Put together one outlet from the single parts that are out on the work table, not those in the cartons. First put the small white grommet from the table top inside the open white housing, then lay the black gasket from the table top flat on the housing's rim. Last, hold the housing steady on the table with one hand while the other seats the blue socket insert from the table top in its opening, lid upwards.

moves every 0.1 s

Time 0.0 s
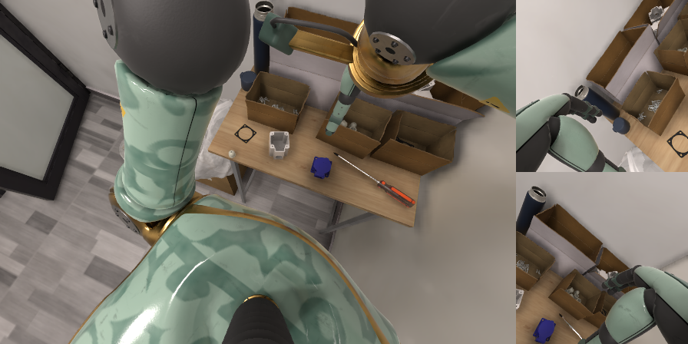C569 R529557295500600500559500581081t513490603i518589604m503590605e555520236 L473572335500600500441500419081t513510603i518411604m503411605e488517275

R500500498 L500500498
R500498498 L500497498
R500492498e500493502 L500491499e500492502
R500484498e501484502 L500484499e500484502
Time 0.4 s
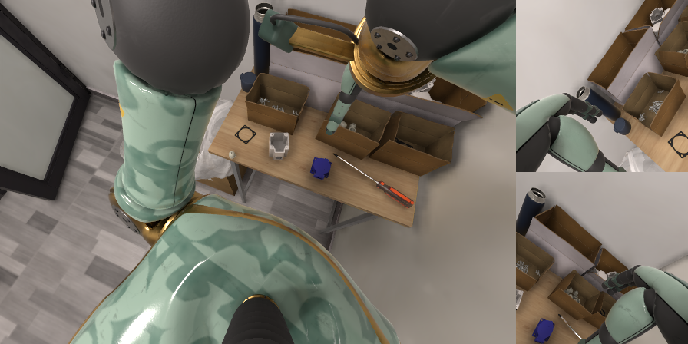C569 R529556295500600500559500581081t513490603i518589604m503590605e555521236 L473572335500600500441500419081t513510603i518411604m503411605e488519275

R500478498e500480501 L500478498e501480502
R500475498e499480501 L500475498e501480501
R500476499e499480501 L501476498e500480501
R501479499e500480501 L501478498e500480501
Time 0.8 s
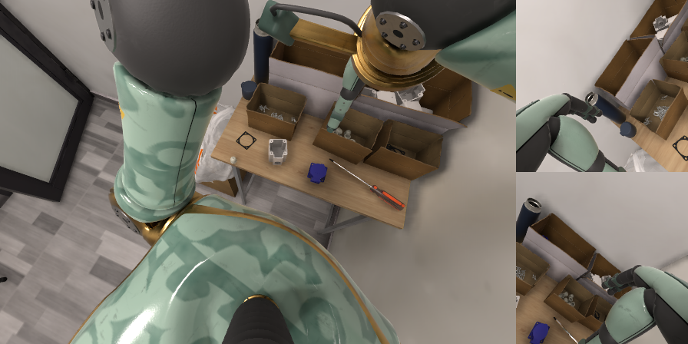C569 R529555296500600500559500581081t513490603i518589604m503590605e554520236 L473570335500600500441500419081t513510603i518411604m503411605e488519275

R501481498e501481502 L500481499e500480502
R500481498e501481502 L500481499e500481502
R500481498e500481501 L500480498e501481502
R500482498e500481501 L500481498e501481502
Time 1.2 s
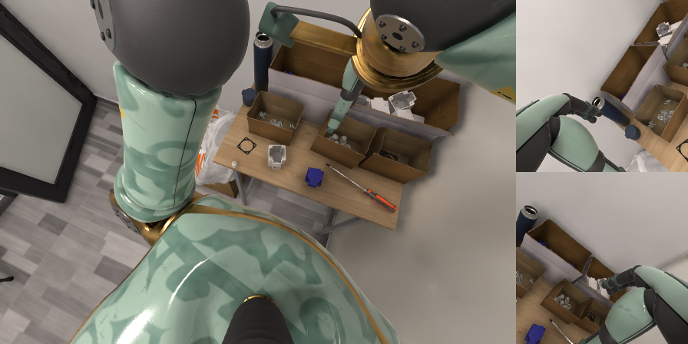C569 R529555295500600500559500581081t513490603i518589604m503590605e554520236 L473570335500600500441500419081t513510603i518411604m503411605e488518275

R500486498e502482502 L500486498e501481503
R500493498e502489502 L500493498e501488503
hold
R501500499
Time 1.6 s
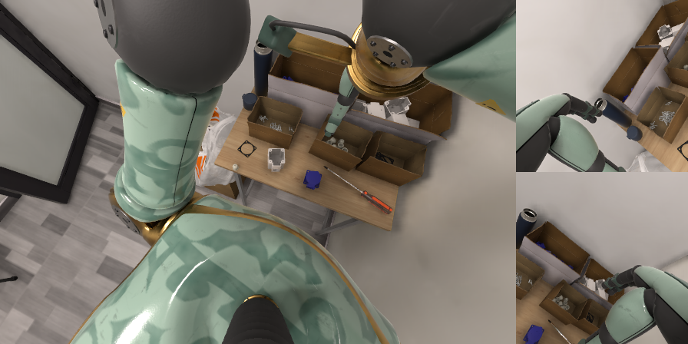C569 R529557295500600500559500581081t513490603i518589604m503590605e555519236 L473572335500600500441500419081t513510603i518411604m503411605e488517276

hold
hold
hold
Lm500503500
Li498500500m500520498
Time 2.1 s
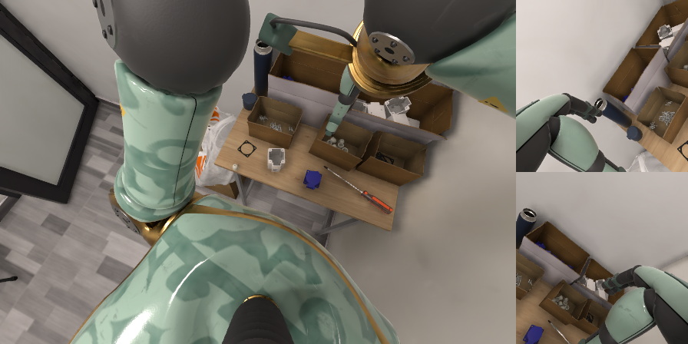C569 R529557295500600500559500581081t513490603i518589604m503590605e555519236 L473572335500600500441500419081t513510603i518411604m503411605e488517275

Li496500500m500543483
Li496500500m501546463
Li497500500m502529463
Lm501511477
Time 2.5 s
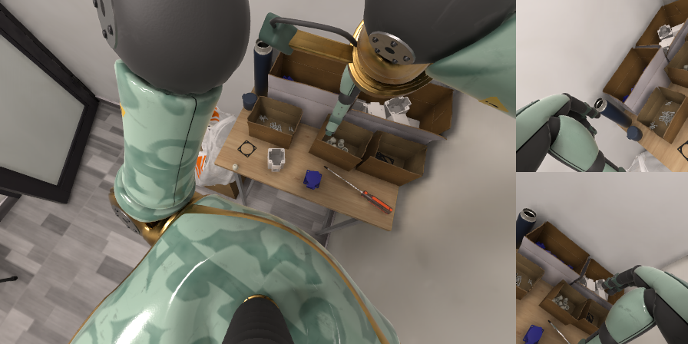C569 R529557295500600500559500581081t513490603i518589604m503590605e555519236 L473572335500600500441500419062t513510603i514411604m505461573e488517275

hold
Lm500501495
Lt500498501i500502501
L501505498t500490501i500510501
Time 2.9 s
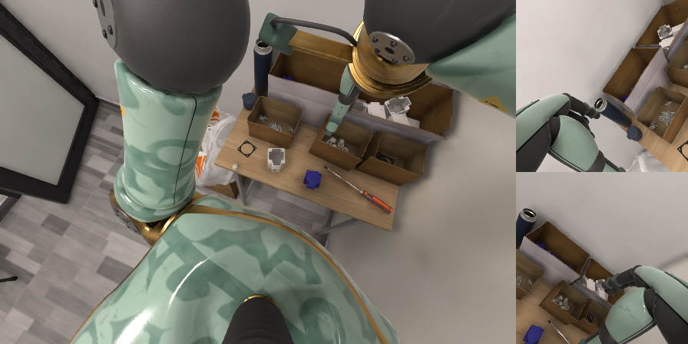C569 R529557295500600500559500581081t513490603i518589604m503590605e555519236 L473572335500600500441500419060t513510603i513412604m505463563e488517275

L501513499t500488501i500511501
L501524499t500489500i500512500
L501534500501499500500t500492500i500512500
L501541500t500495499i500513500
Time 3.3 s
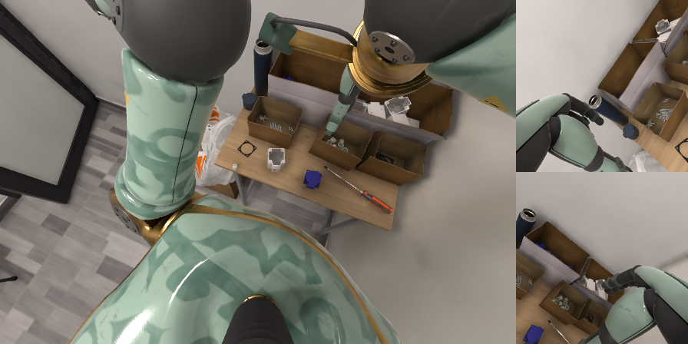C569 R529557296500600500559500581081t513490603i518589604m503590605e555520236 L473583336500600500442500419039t513496606i513427605m505463562e488518279

L501545499500499500500t500496498i500513500
L501546499t500491500i500505500
L502546499500499500500t500490500i500505500
L502546498t500489500
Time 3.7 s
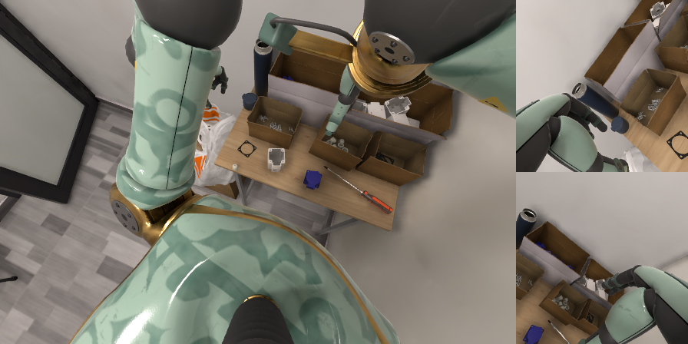C569 R529557295500600500559500581081t513490603i518589604m503590605e555519236 L474604336500600500443500418025t513488605i513438605m505463562e486523291

L502546498501499500500t500499500i500505500
L502545495501499500500t500500499i500501500e505533533
L503545490501498500500t500499500i500501500
L504544485t500493499i500505499m500500499
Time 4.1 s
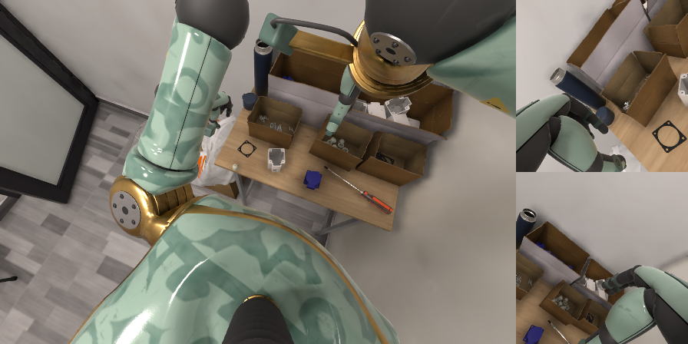C569 R529557295500600500559500581081t513490603i518589604m503590605e555519235 L475624334500600500445500417021t513485604i513440605m505463562e487537305

L504541480500498500500t500499500i499500500m500500501
L505539475500498500500t500498500m500500501
L506537471500498500500
L506534471500498500500i500499500
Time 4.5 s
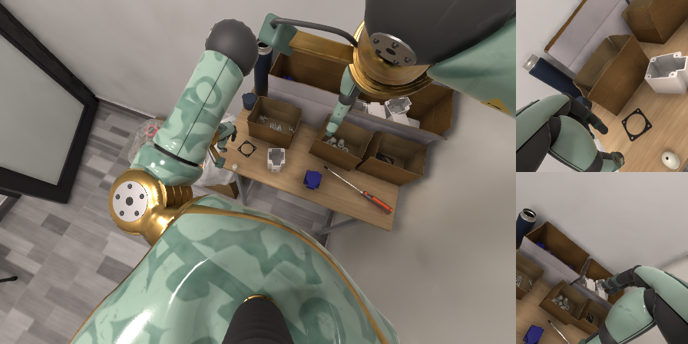C569 R529557295500600500559500581081t513490603i518589604m503590605e555519235 L477641325500600500447500415017t513482604i513441605m505463562e490555313

L505530474500498500500i500499500
L504523480
L503515486
L501507492
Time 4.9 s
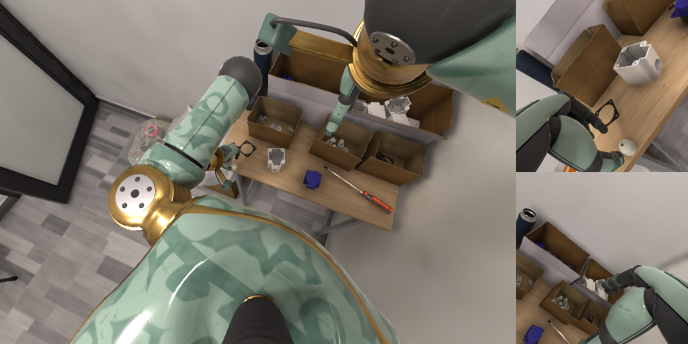C569 R529557295500600500559500581081t513490603i518589604m503590605e555519235 L479653315500600500449500414017t513481604i513440605m505463563e491568314

L501502497
hold
hold
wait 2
R500500497 L500499498
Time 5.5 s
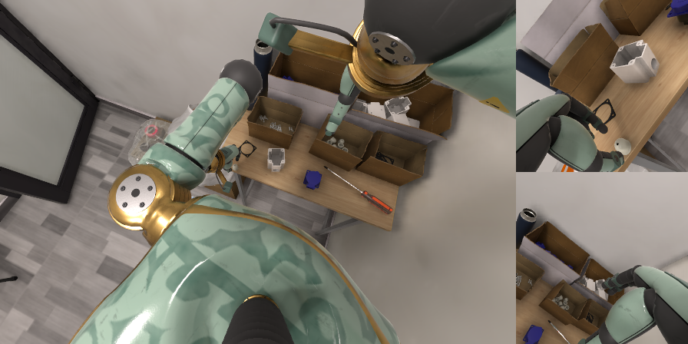C569 R529557295500600500559500581081t513490603i518589604m503590605e555519236 L479654315500600500448500414017t513481604i513440605m505463563e491569314

R501500496 L500499497
hold
hold
hold
L501503502
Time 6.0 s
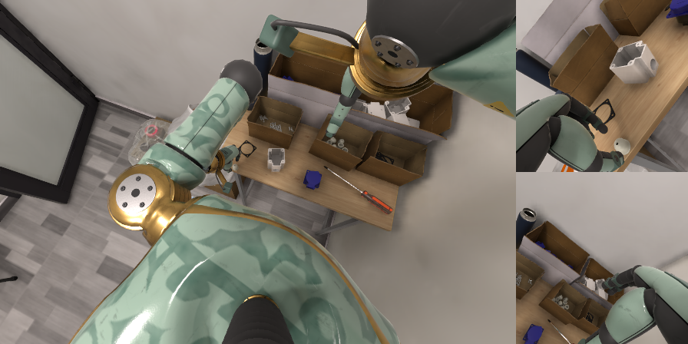C569 R529557295500600500559500581081t513490603i518589604m503590605e555519235 L479654314500600500448500414017t513481604i513440605m505463563e491569314

R500500498 L503507504
L503512503e502509498
L501515501e502513498
L501513500
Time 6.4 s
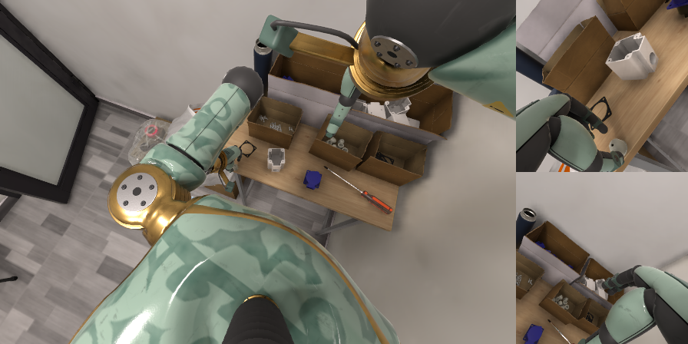C569 R529557295500600500559500581081t513490603i518589604m503590605e555519235 L480659316500600500448500414017t513481604i513440605m505463563e492573314

L501509499
L500504499
hold
hold
L499500499
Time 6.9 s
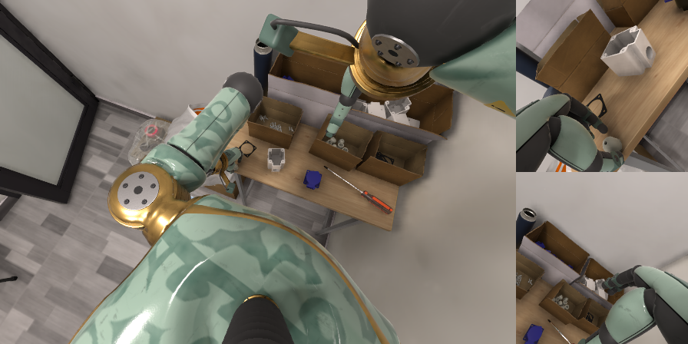C569 R529557295500600500559500581081t513490603i518589604m503590605e555519235 L480661316500600500448500414017t513481604i513440605m505463563e491575314

hold
hold
hold
Lt500496500i500505500
hold
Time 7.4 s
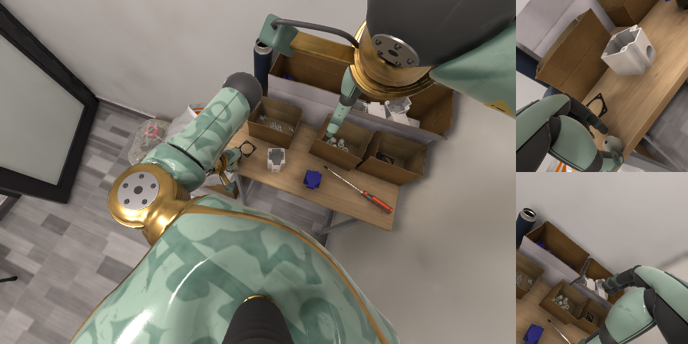C569 R529557295500600500559500581081t513490603i518589604m503590605e555519235 L480661316500600500448500414014t513479604i513442606m505463563e491575314

Lt500496500i500506500
Lt500496500i500506500
Li500506500
Lt499501500i500503500
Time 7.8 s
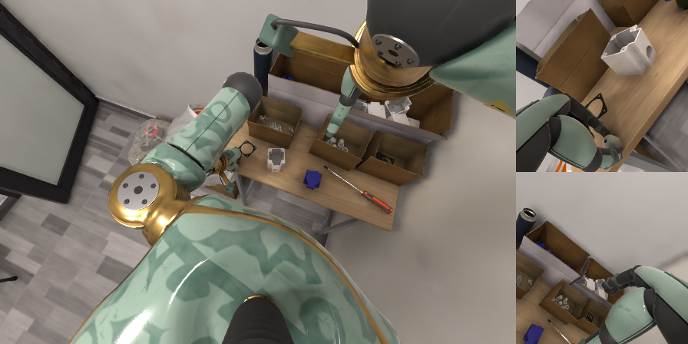C569 R529557295500600500559500581081t513490603i518589604m503590605e555519235 L480661316500600500448500414009t513477605i513447606m505463563e491575314

Lt500498500i501503499m500500499
Lt500497499m500500498
Lt500495499i500504499m500500497
hold
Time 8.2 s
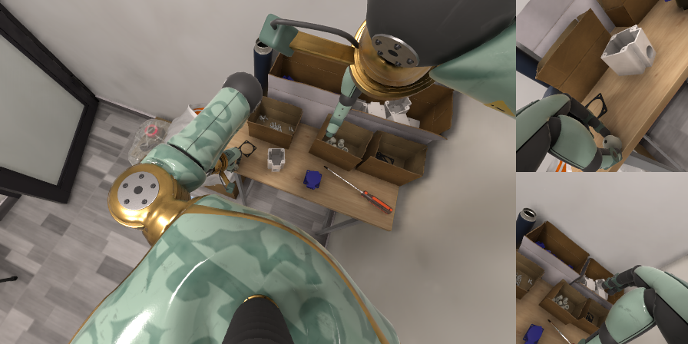C569 R529557295500600500559500581081t513490603i518589604m503590605e555519235 L480661316500600500448500414009t513477604i513448606m505463560e491575314

hold
L500493499
L500485499
L501475498501499500500
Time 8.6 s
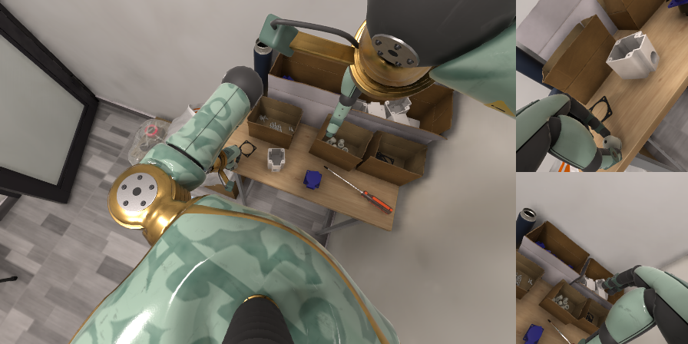C569 R529557295500600500559500581081t513490603i518589604m503590605e555519235 L480656316500600500449500414009t513477604i513448606m505463560e492572314

L504467499501498500500
L515469500500493500500
L527477501500488500500
L533487502500486500500
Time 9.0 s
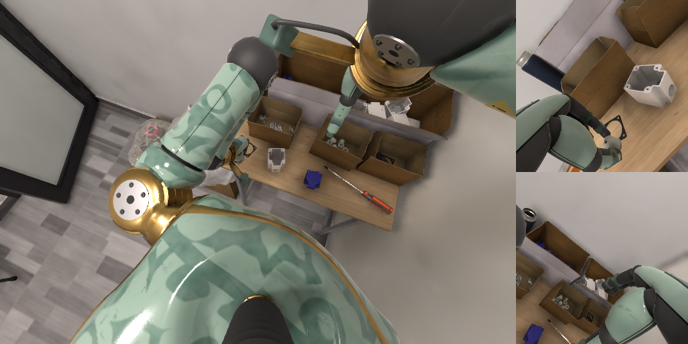C569 R529557295500600500559500581081t513490603i518589604m503590605e555519235 L488645317500600501460500408009t513477604i513448606m505463560e497556309

L535496502500485500500
L535500502500484499500e515487481
L535501502501484499500e509490487
L534501502501485500500e506494490
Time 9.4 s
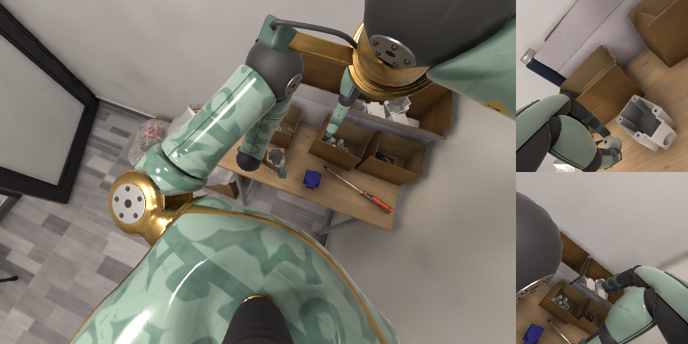C569 R529557295500600500559500581081t513490603i518589604m503590605e554519235 L503645319500600501484501401009t513477604i513448606m505463560e503549301

L532501502500486500500e505497493
L525500501500488499500e503499497
L516500500500492499500e501501500
L507500500e499501502
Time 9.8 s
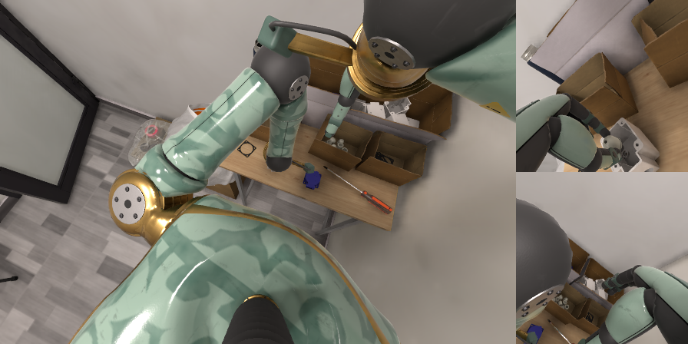C569 R529557295500600500559500581081t513490603i518589604m503590605e554519235 L513645319500600501499501400009t513477604i513448606m505463560e504548298

hold
hold
hold
hold
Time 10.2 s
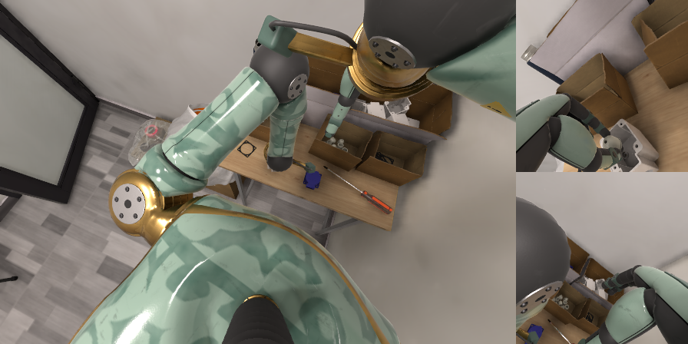C569 R529557295500600500559500581081t513490603i518589604m503590605e554519235 L514645319500600501499501400009t513477604i513448606m505463560e504548299

L499500499500499500500
L499500499
L499500499t501496499m500500499
hold
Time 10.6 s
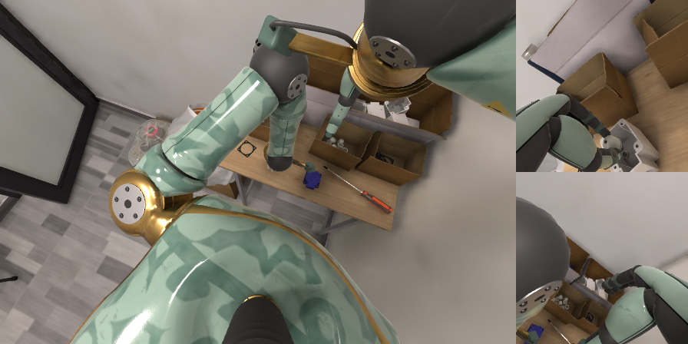C569 R529557295500600500559500581081t513490603i518589604m503590605e554519235 L513645320500600500499500400009t513477604i513448606m505463559e504548299

hold
L499506499
L500512499e499514508
L500515500e496517512
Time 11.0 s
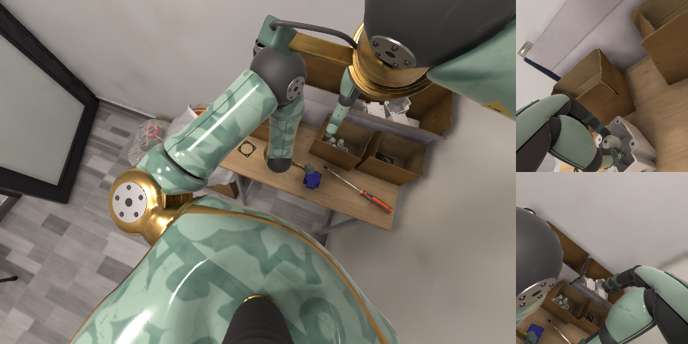C569 R529557295500600500559500581081t513490603i518589604m503590605e554519235 L513649320500600500500500400009t513477604i513448606m505463559e504551301

L500515500e498517509
L499513499
L499509498
L500504498
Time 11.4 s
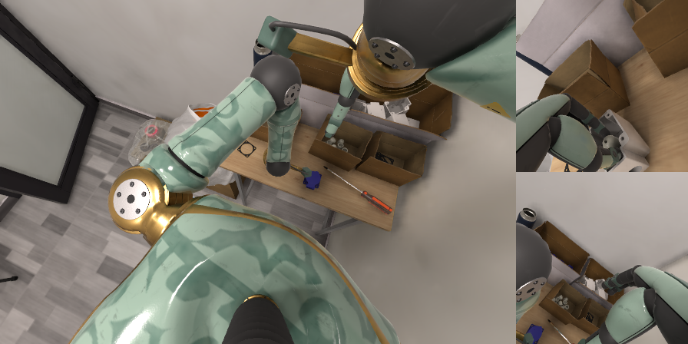C569 R529557295500600500559500581081t513490603i518589604m503590605e554519235 L513654320500600500500500400009t513477604i513448606m505463559e504557303

hold
L500500499
hold
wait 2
Lt500498500i500502500
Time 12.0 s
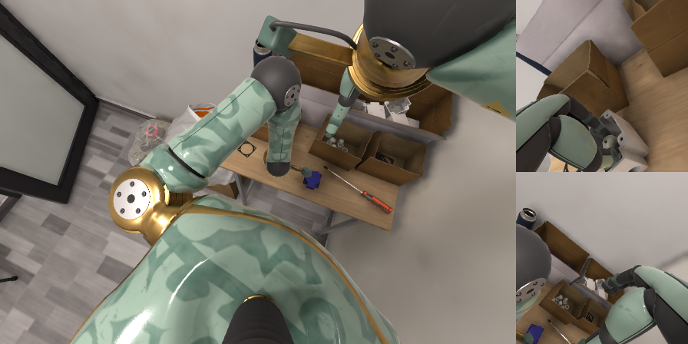C569 R529557295500600500559500581081t513490603i518589604m503590605e554519235 L513654320500600500499500400009t513477604i513448606m505463559e504558303

Lt500501500i500501500
Lt500502500i500499500
Lt500503500i500497500
hold
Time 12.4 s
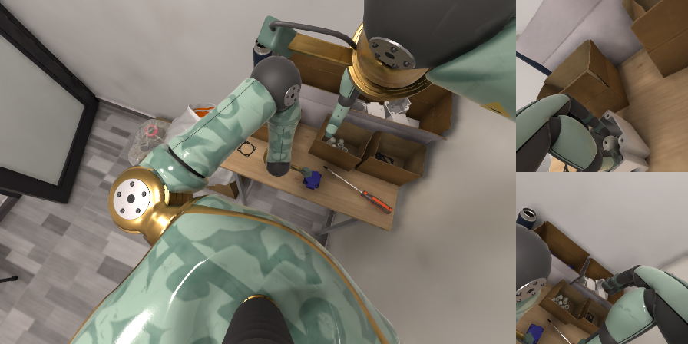C569 R529557295500600500559500581081t513490603i518589604m503590605e554519235 L513654320500600500499500400012t513479605i513446606m505463559e504558303

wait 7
Li500499500
hold
hold
L500494498i499498500
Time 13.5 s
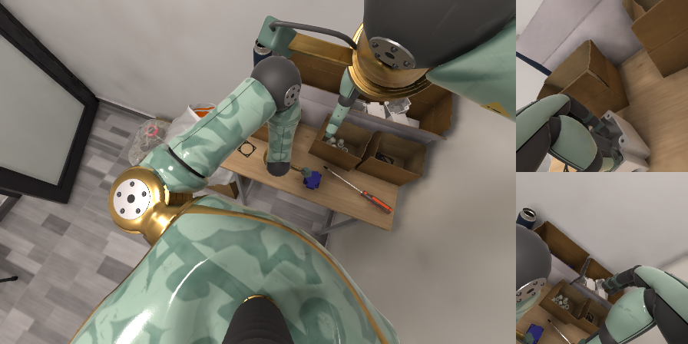C569 R529557295500600500559500581081t513490603i518589604m503590605e554519235 L513654320500600500499500400013t513480604i513445606m505463559e504558303

L500488498
L497482498t500499500i500498499m500500502
L494479496t500498500i500499499
L493484494
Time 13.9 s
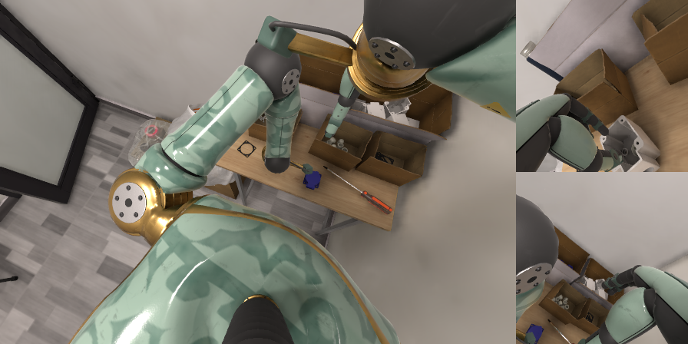C569 R529557295500600500559500581081t513490603i518589604m503590605e554519235 L512646319501600501499501400013t513479605i513443605m505463561e502550302

L492492494m500500502
L494497496
Li500501500
hold
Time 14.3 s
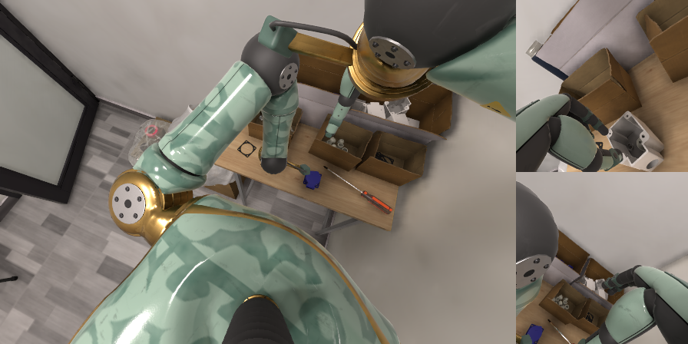C569 R529557295500600500559500581081t513490603i518589604m503590605e555519235 L510645318501600500499500400012t513478605i513443605m505463562e502548302

hold
L500500499
Lt500503501i500495501
Lt499513502i499485502
Lt500524500i500474500
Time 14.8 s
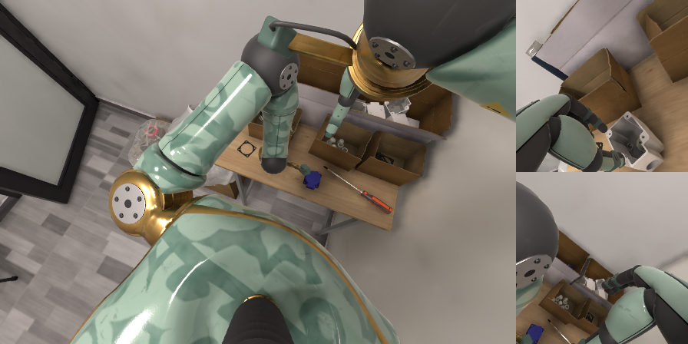C569 R529557295500600500559500581081t513490603i518589604m503590605e554519235 L510645318500600500499500400025t513486606i512433607m505463562e502548302

Lt500527498i500474498
Lt500521497i501482497
hold
hold
